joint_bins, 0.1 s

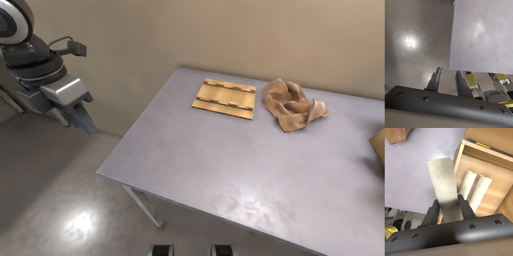R joints 95 100 -71 108 94 -113 -2, 282 -505 187, -1 -4 -100, 18 -98 4, 43. L joints 101 64 -90 122 99 -96 32, 361 245 132, 0 0 -100, -45 -89 0, 33. Torso joints 377. Base. Head 0 49. Camera 118 -1 397, 66 0 -75, 0 -100 0

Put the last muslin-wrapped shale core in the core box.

126 132 129 121 122 129 123 81 128 128 128 128 128 128 128 77 128 128 128 128 128 128
